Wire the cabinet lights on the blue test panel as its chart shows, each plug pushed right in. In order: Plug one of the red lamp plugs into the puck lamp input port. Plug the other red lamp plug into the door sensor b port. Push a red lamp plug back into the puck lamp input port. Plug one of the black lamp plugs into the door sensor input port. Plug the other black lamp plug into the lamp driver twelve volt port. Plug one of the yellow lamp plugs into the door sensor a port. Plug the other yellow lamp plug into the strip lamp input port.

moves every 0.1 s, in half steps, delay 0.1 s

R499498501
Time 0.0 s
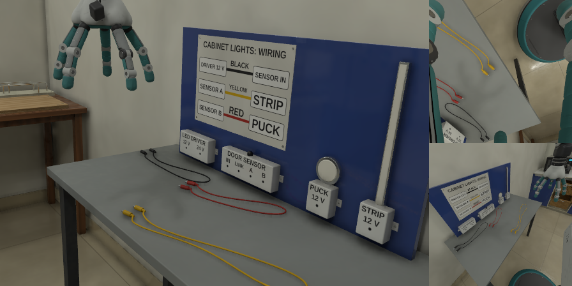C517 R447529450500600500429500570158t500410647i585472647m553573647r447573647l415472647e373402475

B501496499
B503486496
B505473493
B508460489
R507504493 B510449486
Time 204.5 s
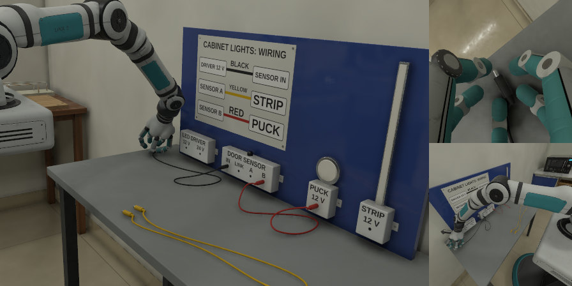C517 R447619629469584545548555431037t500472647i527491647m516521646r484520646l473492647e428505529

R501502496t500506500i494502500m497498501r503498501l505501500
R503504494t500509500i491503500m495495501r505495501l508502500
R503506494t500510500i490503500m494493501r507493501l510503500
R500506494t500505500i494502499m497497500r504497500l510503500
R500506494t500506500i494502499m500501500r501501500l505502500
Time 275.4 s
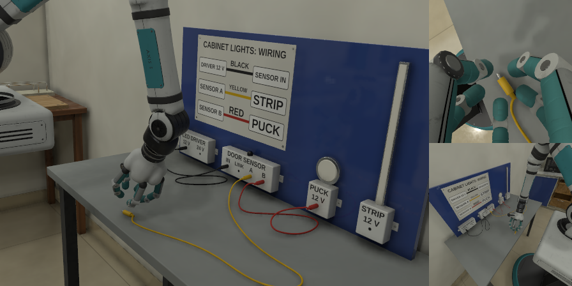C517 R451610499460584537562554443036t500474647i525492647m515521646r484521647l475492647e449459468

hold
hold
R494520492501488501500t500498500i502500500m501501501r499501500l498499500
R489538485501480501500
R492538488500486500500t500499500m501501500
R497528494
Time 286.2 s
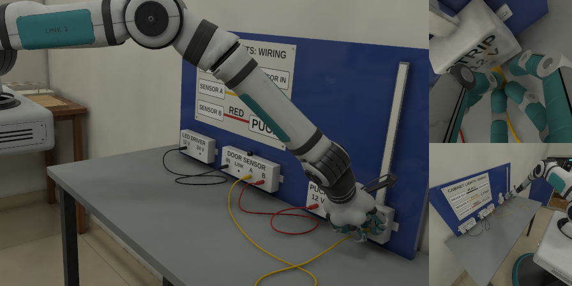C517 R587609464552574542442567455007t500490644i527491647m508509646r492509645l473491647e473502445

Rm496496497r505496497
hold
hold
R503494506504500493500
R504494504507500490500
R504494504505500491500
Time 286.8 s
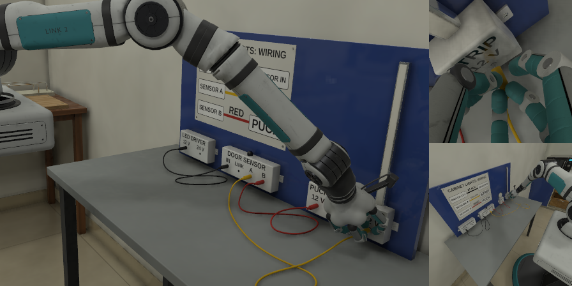C517 R587609465553573543443568455008t500490644i527491647m508510646r492510646l473491647e473502445

hold
R504492504
hold
hold
R504490504
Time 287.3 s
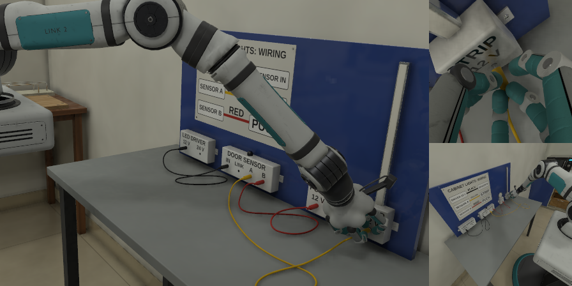C517 R587609464555571544445571456009t500490644i527491647m508511646r492510646l473491647e473502444

R502488504
R502488504
R502488504
hold
hold
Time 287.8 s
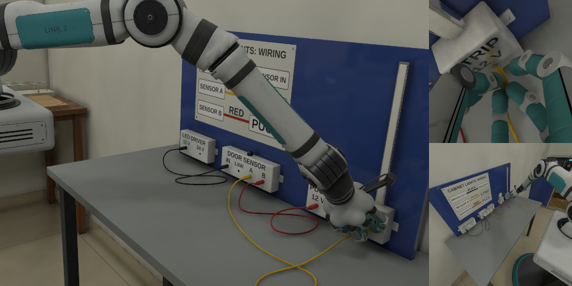C517 R587608465555570544445571456009t500490644i527491647m509511646r492510646l473491647e472501444

hold
R504496504
R507496507
R509494508
R509494508
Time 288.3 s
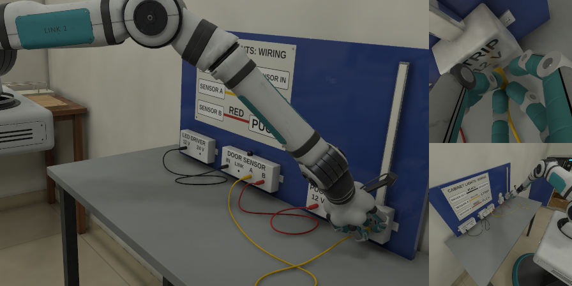C517 R587608465555571544445571456009t500490644i527491647m509511646r492511646l473491647e472501444

R509494508
Rr504493496
hold
Rr504492496
hold
R508492510
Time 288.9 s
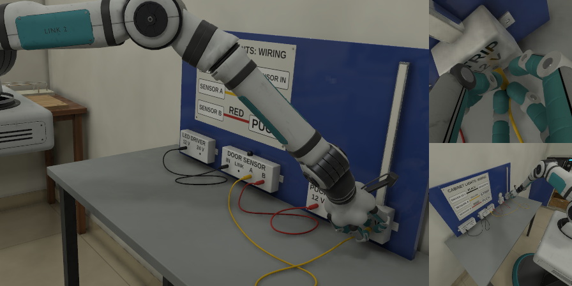C517 R588608465555571544444571456010t500490644i527491647m509512646r492512646l473491647e473502444

R509492511
R509492511
R509492511
hold
hold
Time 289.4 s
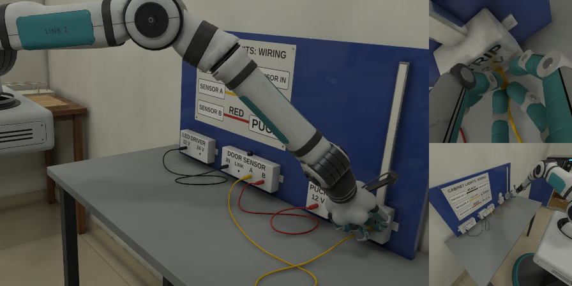C517 R589608465555571544444571456010t500490644i527491647m509512646r491511646l473491647e473502445

R500494503m497497498r502496498
R494496500m499500500r500499500
R493496496t500499500i501500500m500501500r499501500
R490496493r499502500l499500500
R487496491t500498500i502499500m501502500l498499500
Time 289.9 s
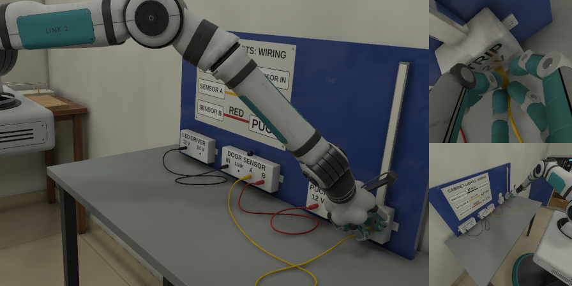C517 R588607465556570544445571456010t500490644i527491647m510512647r492511646l473491647e472501445

R487492491t500498500i502499500m501502500r499502500l498499500
R485486492t500492501i505498500m504506500r496506500l495498500
R484480491t500486502i508498500m506510500r493510500l492498500
R479470484t500484502i510497500m507511500r492512500l490497500
R473462479t500485501i511497500m508511500r492512501l490497500
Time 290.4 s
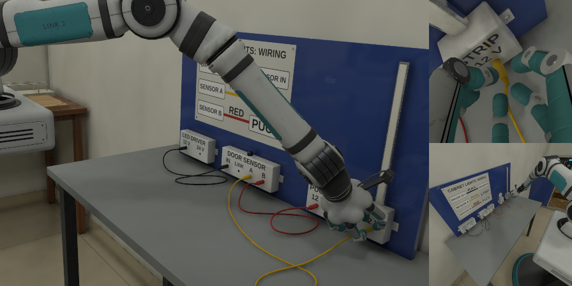C517 R585605463556570545445572457025t500481645i532489646m513517646r488517646l468490647e471497443

R465450473t500487500i511496500m507510500r492511500l489496499
R460440469t500489500i510497500m507509500r493509500l491497500
R457432467i506498500
R456428465i502500500l498499500
R457426470i499500500l501500500
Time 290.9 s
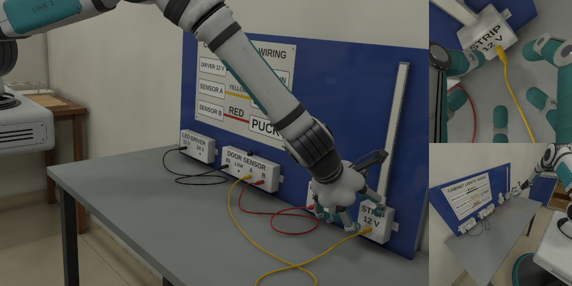C517 R576592455556570544445572457063t500460646i547485647m523532646r477532646l454485647e465481440

R463430472i498501500l502501500
R469442477i497501500l503501500
R477458484i497501500l503501500
R488476492i497501500l503501500
R494490497i497501500l503501500
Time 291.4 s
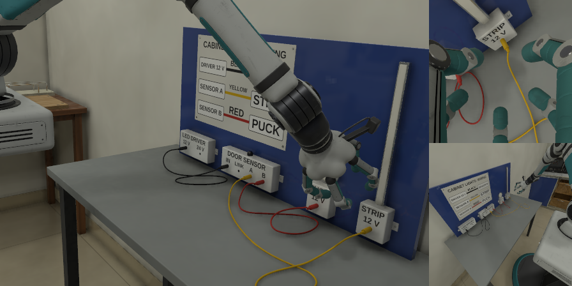C517 R568576448556570544445572457066t500459646i544486647m524533646r476533646l456486647e456467437

Ri497501500l503501500
Ri497501500l503501500
Ri497501500
hold
Rl501500500
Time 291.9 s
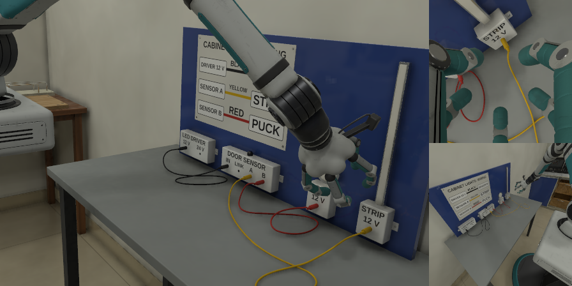C517 R567575448556570545445572457066t500459646i540487647m524533646r476533646l460487647e455466437

hold
hold
hold
hold
hold
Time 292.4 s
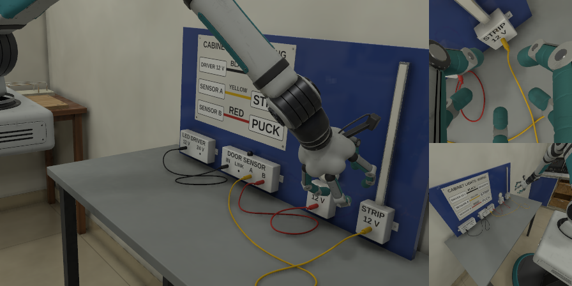C517 R567575448556570545445572457066t500459646i539487647m524533646r476533646l461487647e455466437

done
